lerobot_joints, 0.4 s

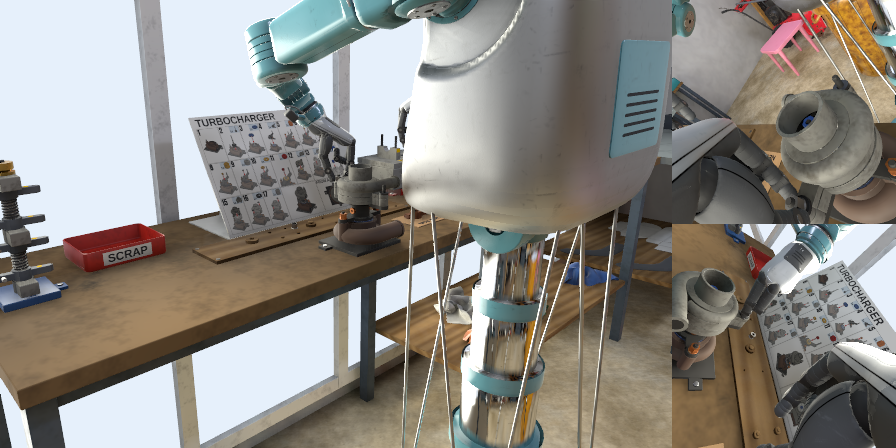R joints 22 52 -27 123 59 -70 -2, 398 -215 202, 0 0 -100, 70 72 0, 17, tips 15 25 124, 16 69 126, 6 44 74. L joints 74 8 -92 54 115 -72 -89, 446 -6 143, 0 0 -100, 60 80 0, 4, tips 16 -34 124, 16 -60 126, 7 -45 62. Torso joints 456. Base. Camera -438 827 406, 70 -65 -30, -68 -73 0
{"right_j1.pos": 22.1, "right_j2.pos": 52.3, "right_j3.pos": -27.0, "right_j4.pos": 123.5, "right_j5.pos": 59.5, "right_j6.pos": -69.8, "right_j7.pos": -1.7, "right_grip.pos": 17, "right_thumb_x.pos": 14.8, "right_thumb_y.pos": 24.6, "right_thumb_z.pos": 124.5, "right_index_x.pos": 15.7, "right_index_y.pos": 69.3, "right_index_z.pos": 125.6, "right_middle_x.pos": 6.1, "right_middle_y.pos": 43.5, "right_middle_z.pos": 74.3, "left_j1.pos": 73.8, "left_j2.pos": 7.5, "left_j3.pos": -91.5, "left_j4.pos": 54.2, "left_j5.pos": 115.5, "left_j6.pos": -71.9, "left_j7.pos": -89.2, "left_grip.pos": 4, "left_thumb_x.pos": 15.8, "left_thumb_y.pos": -33.9, "left_thumb_z.pos": 123.8, "left_index_x.pos": 15.6, "left_index_y.pos": -60.2, "left_index_z.pos": 126.3, "left_middle_x.pos": 6.7, "left_middle_y.pos": -44.7, "left_middle_z.pos": 62.4, "t1.pos": 455.7, "forward.pos": 0.0, "left.pos": 0.0, "turn_left.pos": 0.0}

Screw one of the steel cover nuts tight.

{"right_j1.pos": 22.1, "right_j2.pos": 52.3, "right_j3.pos": -27.0, "right_j4.pos": 123.5, "right_j5.pos": 59.5, "right_j6.pos": -69.8, "right_j7.pos": -1.7, "right_grip.pos": 18, "right_thumb_x.pos": 14.6, "right_thumb_y.pos": 24.4, "right_thumb_z.pos": 124.5, "right_index_x.pos": 15.7, "right_index_y.pos": 69.0, "right_index_z.pos": 125.6, "right_middle_x.pos": 6.1, "right_middle_y.pos": 43.6, "right_middle_z.pos": 74.5, "left_j1.pos": 73.8, "left_j2.pos": 7.6, "left_j3.pos": -91.5, "left_j4.pos": 54.4, "left_j5.pos": 115.4, "left_j6.pos": -71.8, "left_j7.pos": -89.2, "left_grip.pos": 11, "left_thumb_x.pos": 15.8, "left_thumb_y.pos": -28.9, "left_thumb_z.pos": 123.8, "left_index_x.pos": 14.6, "left_index_y.pos": -65.2, "left_index_z.pos": 125.3, "left_middle_x.pos": 6.7, "left_middle_y.pos": -44.7, "left_middle_z.pos": 67.7, "t1.pos": 455.7, "forward.pos": 0.0, "left.pos": 0.0, "turn_left.pos": 0.0}
